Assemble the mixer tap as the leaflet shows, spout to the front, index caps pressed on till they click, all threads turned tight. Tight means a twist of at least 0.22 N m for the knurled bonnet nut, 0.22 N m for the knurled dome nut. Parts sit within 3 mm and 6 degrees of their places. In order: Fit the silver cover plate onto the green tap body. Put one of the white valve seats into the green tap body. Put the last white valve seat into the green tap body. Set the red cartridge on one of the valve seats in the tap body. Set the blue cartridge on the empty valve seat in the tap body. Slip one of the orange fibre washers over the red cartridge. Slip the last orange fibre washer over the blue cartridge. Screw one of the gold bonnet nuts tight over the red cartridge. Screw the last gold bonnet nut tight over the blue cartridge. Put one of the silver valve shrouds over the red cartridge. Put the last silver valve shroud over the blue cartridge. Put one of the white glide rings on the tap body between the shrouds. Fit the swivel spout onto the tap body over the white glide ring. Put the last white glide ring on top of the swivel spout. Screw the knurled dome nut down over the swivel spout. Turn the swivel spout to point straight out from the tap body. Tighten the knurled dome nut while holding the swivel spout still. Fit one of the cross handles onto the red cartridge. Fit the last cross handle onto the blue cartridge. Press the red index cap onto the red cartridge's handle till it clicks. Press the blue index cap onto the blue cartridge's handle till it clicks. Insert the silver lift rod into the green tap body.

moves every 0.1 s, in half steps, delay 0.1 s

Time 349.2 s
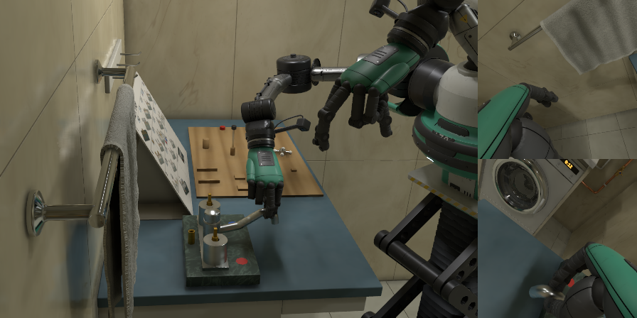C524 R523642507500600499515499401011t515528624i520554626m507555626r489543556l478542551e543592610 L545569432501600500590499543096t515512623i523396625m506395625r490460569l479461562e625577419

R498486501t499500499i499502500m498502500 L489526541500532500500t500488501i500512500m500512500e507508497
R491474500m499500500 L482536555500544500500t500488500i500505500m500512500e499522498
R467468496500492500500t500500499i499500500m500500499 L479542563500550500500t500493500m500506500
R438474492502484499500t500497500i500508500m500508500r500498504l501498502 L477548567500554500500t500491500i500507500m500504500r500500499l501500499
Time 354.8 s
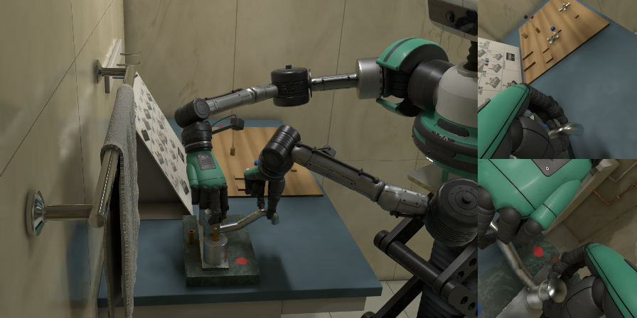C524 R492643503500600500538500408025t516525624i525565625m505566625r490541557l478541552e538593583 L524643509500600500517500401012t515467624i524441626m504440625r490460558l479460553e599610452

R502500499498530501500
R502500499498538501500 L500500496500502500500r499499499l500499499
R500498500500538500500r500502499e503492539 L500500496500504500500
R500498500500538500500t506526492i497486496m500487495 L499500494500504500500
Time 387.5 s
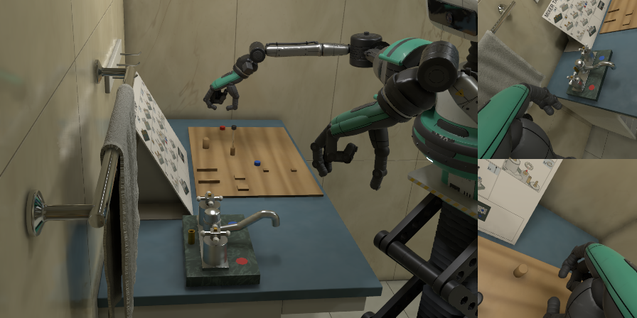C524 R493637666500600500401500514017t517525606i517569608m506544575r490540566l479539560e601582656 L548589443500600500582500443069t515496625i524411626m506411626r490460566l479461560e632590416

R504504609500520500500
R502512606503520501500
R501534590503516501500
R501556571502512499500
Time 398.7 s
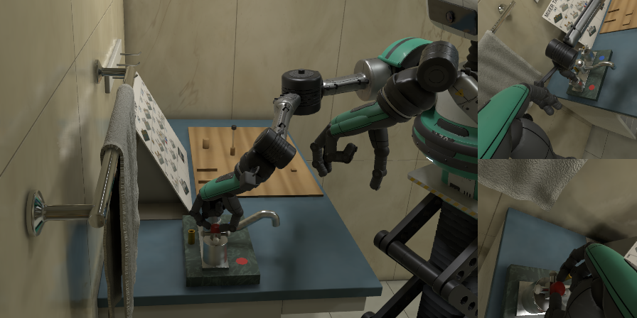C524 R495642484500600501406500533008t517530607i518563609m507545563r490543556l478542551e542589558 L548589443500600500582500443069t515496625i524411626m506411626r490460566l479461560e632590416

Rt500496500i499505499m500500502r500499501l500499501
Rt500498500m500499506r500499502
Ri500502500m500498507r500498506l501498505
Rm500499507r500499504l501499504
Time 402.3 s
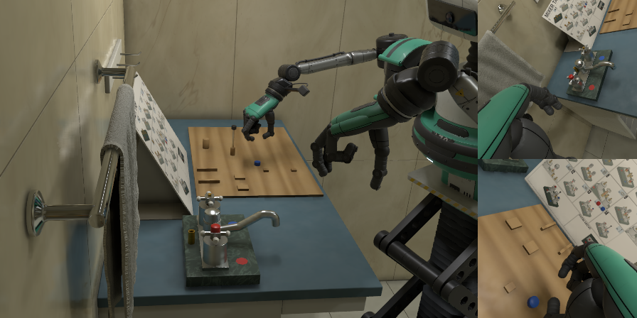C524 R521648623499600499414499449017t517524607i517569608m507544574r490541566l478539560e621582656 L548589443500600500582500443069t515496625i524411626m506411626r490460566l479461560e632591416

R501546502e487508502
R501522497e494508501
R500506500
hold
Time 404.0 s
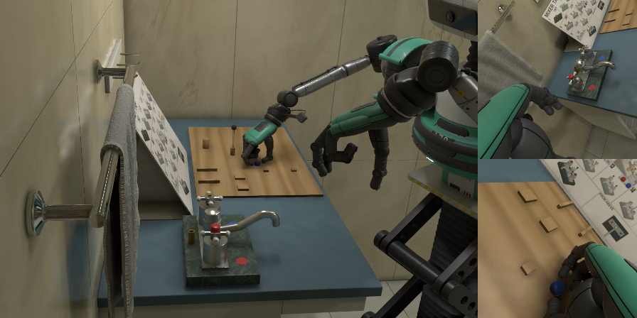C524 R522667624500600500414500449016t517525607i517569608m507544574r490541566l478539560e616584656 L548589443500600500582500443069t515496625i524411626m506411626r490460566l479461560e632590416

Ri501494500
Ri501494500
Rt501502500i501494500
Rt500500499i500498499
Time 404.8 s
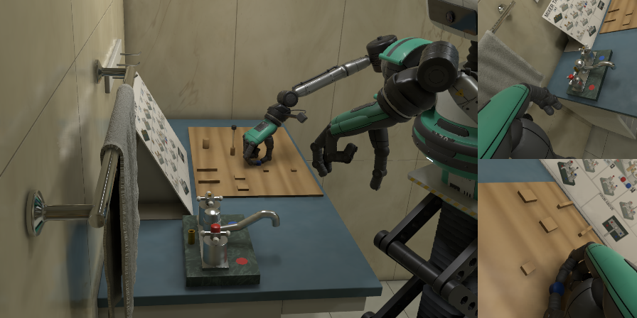C524 R522667624500600500414500449006t518531606i518560608m507544572r490541564l479539558e616584656 L548589443500600500582500443069t515496625i524411626m506411626r490460566l479461560e632590416

Rm500500497r500500497l501500498
Rt500509496m500500497r500500497l500500498
Rm500500497r500500497l500500498
hold
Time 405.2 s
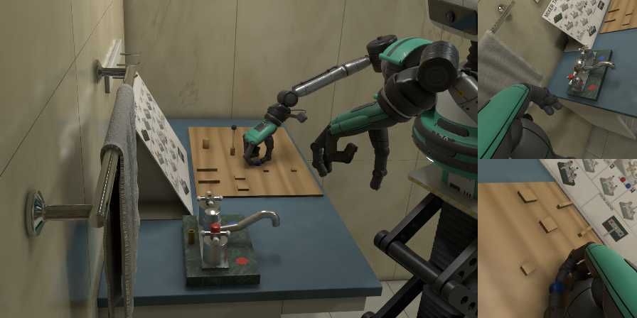C524 R522666624499600500414499449006t518531607i519560609m507544568r490540561l479539555e616584656 L548589443500600500582500443069t515496625i524411626m506411626r490460566l479461560e632590416

R500498500m500500497r500501497l500501498
R500488500
R498476496i502488493m500500497l500501498
R493470477
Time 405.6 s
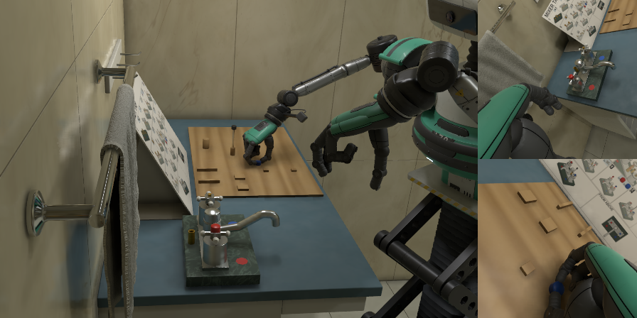C524 R522666624499600500414499449005t518532607i518560609m507544565r490541558l478540553e617584656 L548589443500600500582500443069t515496625i524411626m506411626r490460566l479461560e632590416

R486468451m500501498r500501499l500501499e483494502
R479470424e463494502
R474472408e449502500
R470474401r500501499
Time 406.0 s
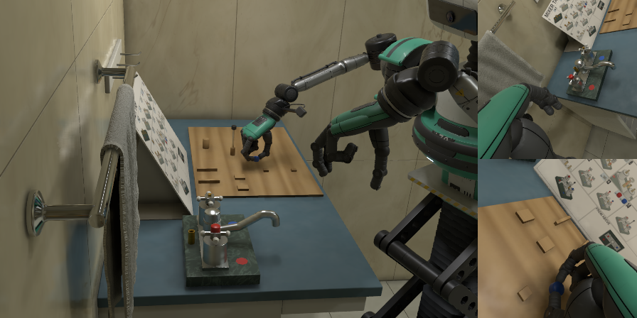C524 R519659615499600500414499449006t518531607i518560609m507545562r490542557l478541551e613582656 L548589443500600500582500443069t515496625i524411626m506411626r490460566l479461560e632590416

R470476401
R469474399500500500500
R470474401
R470474401
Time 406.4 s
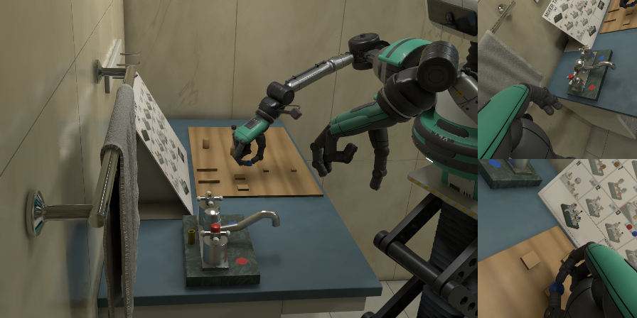C524 R513654594500600500414500449006t518531607i518560609m507545562r490543556l478541551e599583656 L548589443500600500582500443069t515496625i524411626m506411626r490460566l479461560e632591416

R470474401
R469474399
R470474401
R470474401
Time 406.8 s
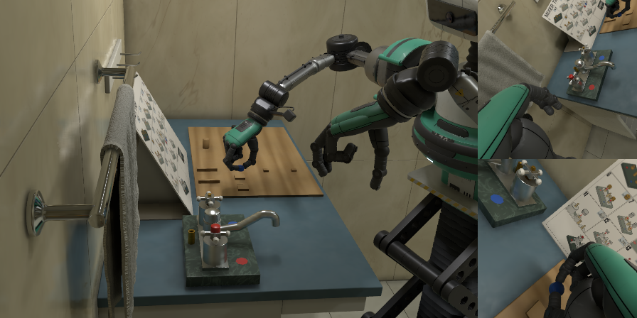C524 R506649573500600500414500449006t518531607i518560609m507545562r490543556l478541551e581584650 L548589443500600500582500443069t515496625i524411626m506411626r490460566l479461560e632591416

R470474401
R468474402e416490436
R470474401
R470474401501500502500
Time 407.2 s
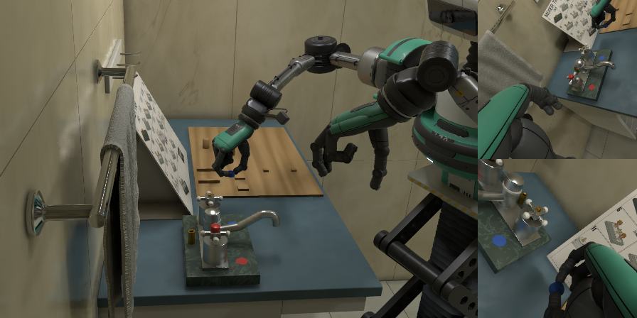C524 R500644552500600500414500449006t518531607i518560609m507545562r490543556l478541551e563583639 L548589443500600500582500443069t515496625i524411626m506411626r490460566l479461560e632590416

R471476403t500510495i502487493
R471476407
R474478415
R482484435
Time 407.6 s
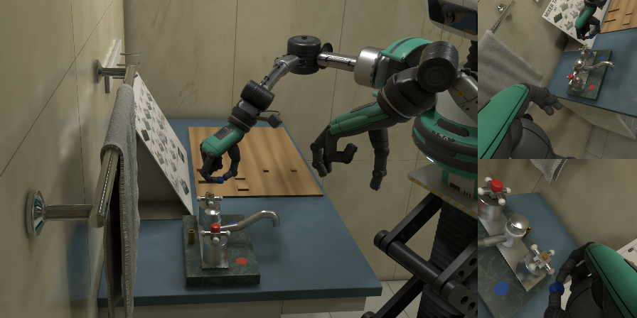C524 R494638532500600500414500449006t518531607i518560609m507545562r490543556l478541551e549581623 L548589443500600500582500443069t515496625i524411626m506411626r490460566l479461560e632590416

R488488457
R493492481
hold
hold
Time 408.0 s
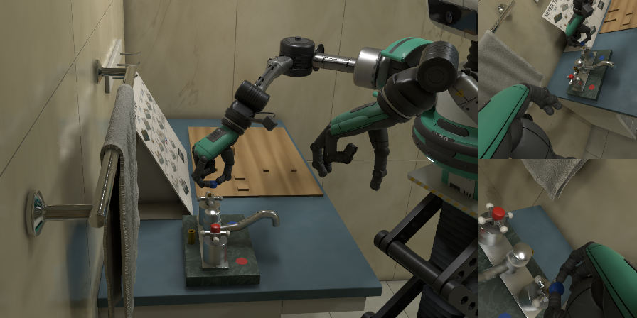C524 R491636522500600500414500449006t518531607i518560609m507545562r490543556l478541551e544581614 L548589442500600500582500443069t515496625i524411626m506411626r490460566l479461560e632590416

hold
R496510500
R489520501
R491524500e497500495
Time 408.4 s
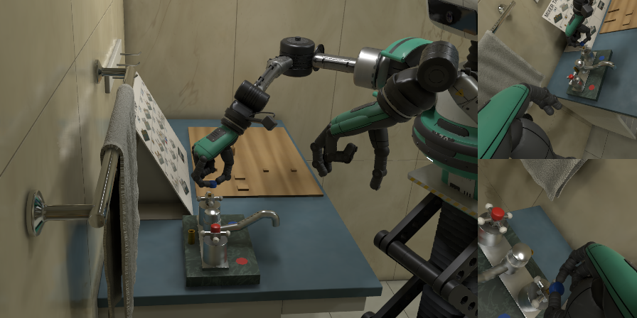C524 R490636522500600500414500449006t518531607i518560609m507545562r490543556l478541551e544581614 L548589443500600500582500443069t515496625i524411626m506411626r490460566l479461560e632590416

R496520500
R500516500
R500516500
R500516500
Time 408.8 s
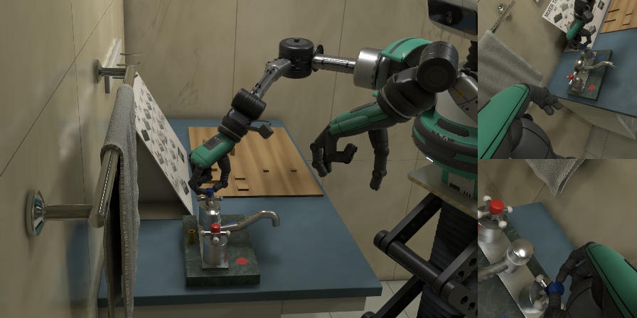C524 R489641522500600500414500449006t518531607i518560609m507545562r490543556l478541551e543581613 L548589443500600500582500443069t515496625i524411626m506411626r490460566l479461560e632590416

R501516502
R501518502
hold
hold
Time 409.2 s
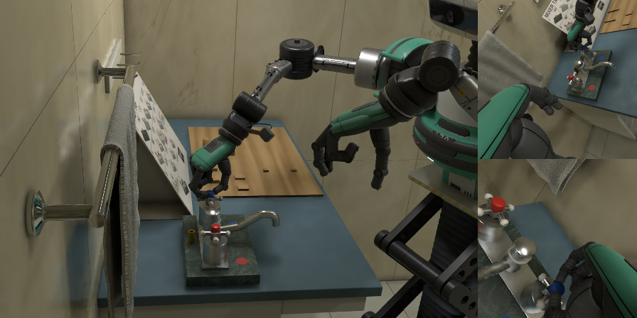C524 R489642522499600499414499449006t518531606i518560608m507545562r490543556l478541551e543582613 L548589443500600500582500443069t515496625i524411626m506411626r490460566l479461560e632590416

R498504501
R498494501
R498492501
hold
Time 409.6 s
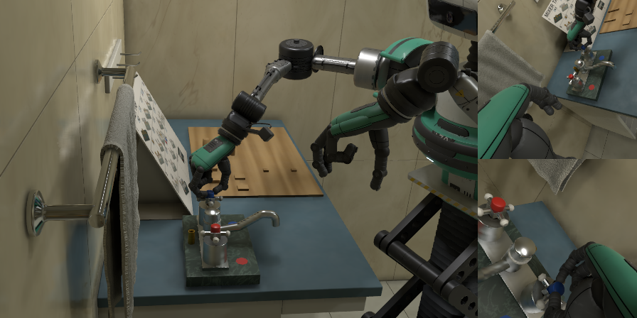C524 R489642522500600500414500449006t518531607i518560609m507545562r490543556l478541551e543582613 L548589442500600500582500443069t515496625i524411626m506411626r490460566l479461560e632590416

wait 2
Rt499507496i502490494
Rt500503498i501497498
Rt500499500i500501500
Rt500498500
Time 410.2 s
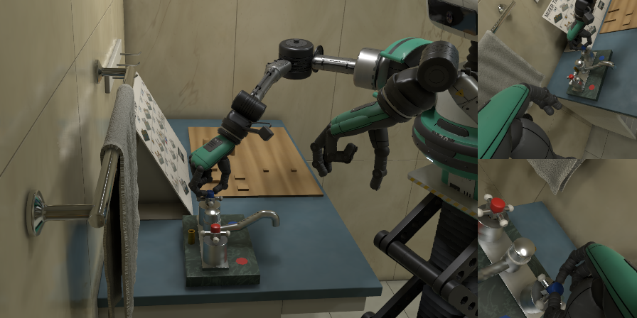C524 R489642522500600500414500449006t518531607i518560609m507545562r490543556l478541551e543582613 L548589443500600500582500443069t515496625i524411626m506411626r490460566l479461560e632590416

Rt500497500i500502500
Ri500503500
Rt499495499i499507499m500499502r500499501l500499501
Rt499498499m500499506r500497503l500499504
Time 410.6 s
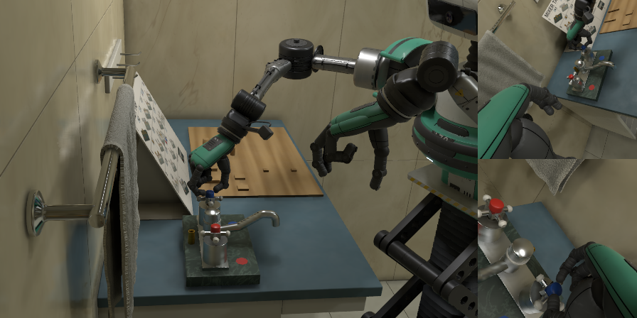C524 R489641522500600500414500449011t518528607i518563609m507545562r490543556l478541551e543582613 L548589443500600500582500443069t515496625i524411626m506411626r490460566l479461560e632590416

R503500501i499503499r500498506l500499503
Rt500501500m500500506r500499504l501499506
R501498502m500500506r500500503l501499504
R500482504r500500502l501499504
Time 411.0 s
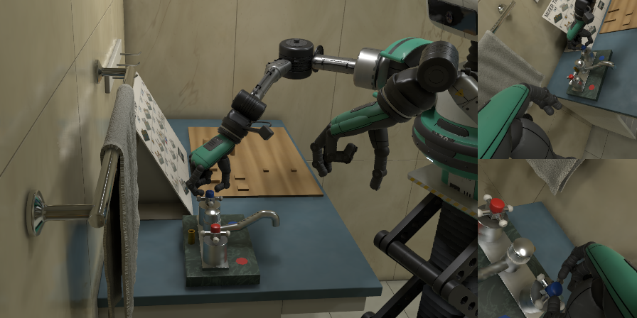C524 R489641522500600500414500449014t517526607i517567608m507544570r490540561l478540557e543582613 L548589443500600500582500443069t515496625i524411626m506411626r490460566l479461560e632590416

R502468513t500499500i500501500m500500503r500500502
R506468544r500500502
R510478580r500500502
R512490603r500500502
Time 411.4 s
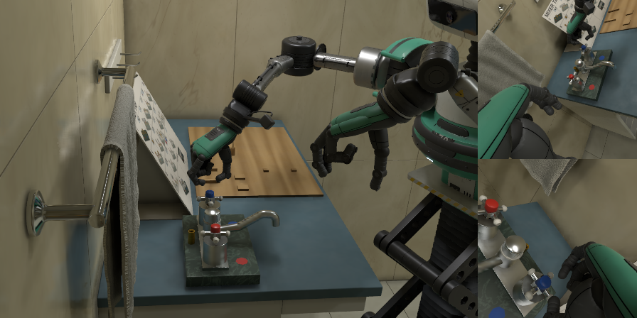C524 R490636528499600500414500449015t517526607i517568608m507544574r490540564l479539559e545581617 L548589442500600500582500443069t515496625i524411626m506411626r490460566l479461560e632590416

R514496611
R514500613
R514500611
R514500611
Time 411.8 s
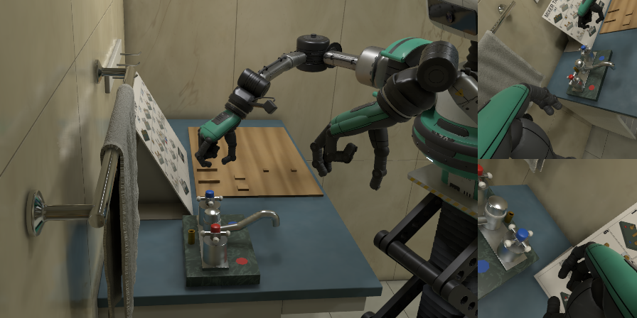C524 R492635551499600500414499449016t517525607i517568608m507544574r490540566l479539560e558582634 L548589443500600500582500443069t515496625i524411626m506411626r490460566l479461560e632590416

R514498611
R514498611
R513500614
R513500614e576510539
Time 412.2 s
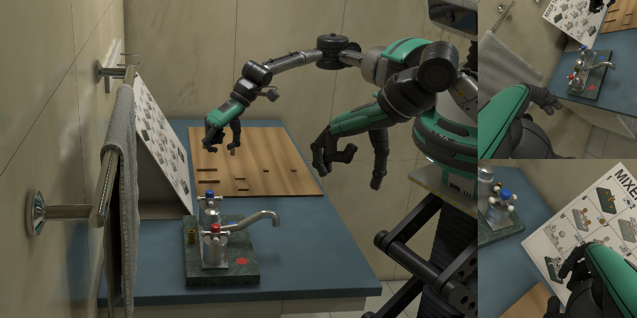C524 R495635575499600500414499449016t517525607i517568608m507544574r490540566l479539560e574583647 L548589443500600500582500443069t515496625i524411626m506411626r490460566l479461560e632590416

R512500612e573514531
R514500611499500498500e569514522
R512498612e564508518
R514502613e560508513
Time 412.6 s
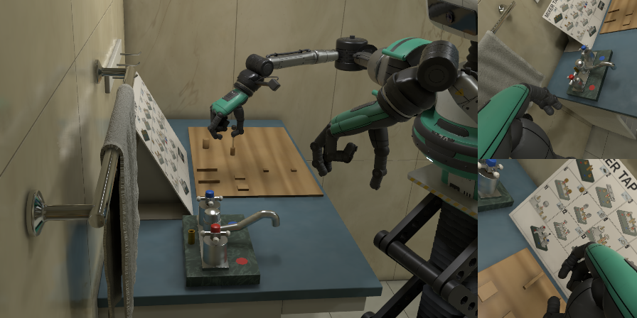C524 R498635598499600499414499449016t517525607i517568608m507544574r490540566l479539560e590585654 L548589443500600500582500443069t515496625i524411626m506411626r490460566l479461560e632590416

R512500612e554510510
R512500612e543512506
R511498610
R512498608
